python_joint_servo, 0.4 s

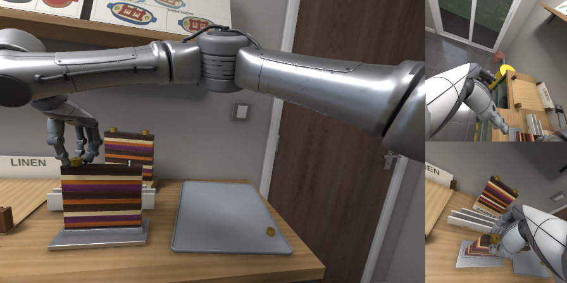R joints 103 24 -92 77 79 -99 127, 742 -23 214, 0 0 -100, 54 -84 0, 27, tips 15 29 134, 25 70 135, 6 74 136, -11 68 131. L joints 93 82 -60 125 -108 88 -22, 575 230 370, 64 -49 -59, -36 -87 33, 104, tips 9 10 133, 25 -112 135, 7 -113 135, -11 -113 131. Torso joints 718. Base. Camera 195 89 386, 66 -72 -21, -72 -69 9
right.servo_j([1.798, 0.423, -1.608, 1.338, 1.381, -1.729, 2.224])
right.gripper.move(0.027)
right.move_thumb(0.015, 0.029, 0.134)
right.move_index(0.025, 0.070, 0.135)
right.move_middle(0.006, 0.074, 0.136)
right.move_ring(-0.011, 0.068, 0.131)
left.servo_j([1.623, 1.435, -1.039, 2.182, -1.885, 1.533, -0.388])
left.gripper.move(0.104)
left.move_thumb(0.009, 0.010, 0.133)
left.move_index(0.025, -0.112, 0.135)
left.move_middle(0.007, -0.113, 0.135)
left.move_ring(-0.011, -0.113, 0.131)
torso.move(0.718)
base.move(0.000, 0.000, 0.000)

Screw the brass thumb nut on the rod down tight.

right.servo_j([1.794, 0.525, -1.624, 1.503, 1.282, -1.571, 2.037])
right.gripper.move(0.029)
right.move_thumb(0.015, 0.028, 0.134)
right.move_index(0.025, 0.073, 0.135)
right.move_middle(0.006, 0.073, 0.135)
right.move_ring(-0.011, 0.073, 0.131)
left.servo_j([1.625, 1.432, -1.039, 2.183, -1.885, 1.536, -0.387])
